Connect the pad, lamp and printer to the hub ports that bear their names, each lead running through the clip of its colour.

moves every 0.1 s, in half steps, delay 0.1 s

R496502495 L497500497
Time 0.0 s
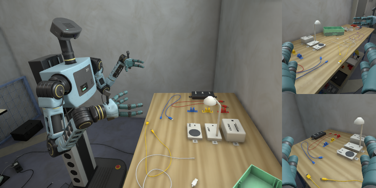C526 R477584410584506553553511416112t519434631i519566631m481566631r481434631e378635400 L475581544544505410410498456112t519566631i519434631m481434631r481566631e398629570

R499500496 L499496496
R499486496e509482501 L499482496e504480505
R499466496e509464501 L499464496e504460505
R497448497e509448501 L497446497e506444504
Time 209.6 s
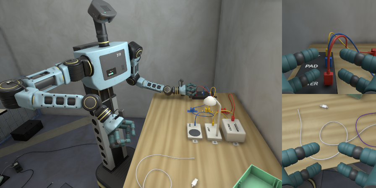C526 R474611375562574473460500408024t519480609i519520609m481520609r481480609e366553392 L587634527597496478478501402030t519523610i519477610m481477610r481523610e467614569

L468482508m500493504
L458470508501504502500
L448462506502508504500t500501501
L447458500504514509500
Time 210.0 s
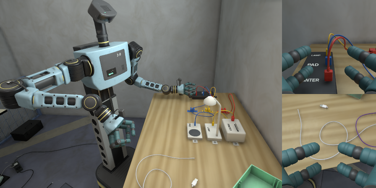C526 R474611375562574473460500408024t519480609i519520609m481520609r481480609e366553392 L583631528597497478478501403052t519534617i519466617m481466617r481534617e462612570

L449460490508520516500
L457462482510528522500
L461466476513532523500
L461470474514536525500
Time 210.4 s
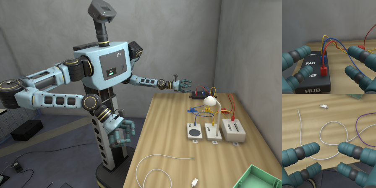C526 R474610375562574473460500408024t519480609i519520609m481520609r481480609e366554392 L574625526594506468468503405053t519535618i519465617m481465617r481534617e451609568

L462474471514536526500
L462476471515538528500
L465476472515536528500
L466478474514534526500
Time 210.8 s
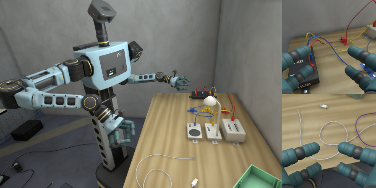C526 R474611375562574473460500408024t519480609i519520609m481520609r481480609e366553392 L568621522586520452451504413054t519535618i519465617m481465617r481534617e447608565

L469480477512532525500
L474484481509526520500
L483488486507520515500
L490492492504512509500
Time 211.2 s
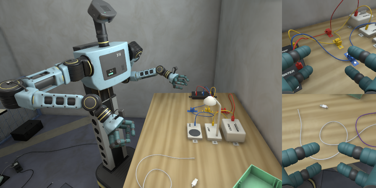C526 R474611375562574473460500408024t519480609i519520609m481520609r481480609e366553392 L562617516569538439433501426054t519535618i519465617m481465617r481534617e452608571

hold
hold
hold
hold
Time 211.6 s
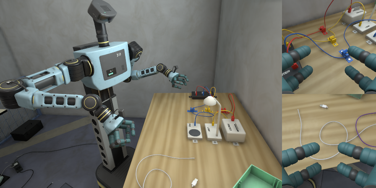C526 R474611375562574473460500408024t519480609i519520609m481520609r481480609e366553392 L561616515564542436429500429054t519535618i519465617m481465617r481534617e454608573

hold
hold
hold
hold
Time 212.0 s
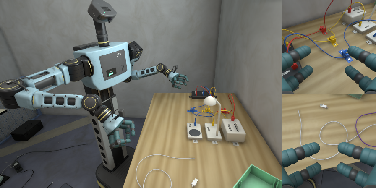C526 R474611375562574473460500408024t519480609i519520609m481520609r481480609e366553392 L561616515564542436429500429054t519535618i519465617m481465617r481534617e454608573

hold
hold
hold
hold
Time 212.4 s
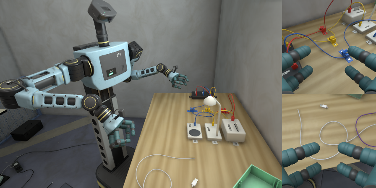C526 R474611375562574473460500408024t519480609i519520609m481520609r481480609e366553392 L561616515564542436429500429054t519535618i519465617m481465617r481534617e454608573

done
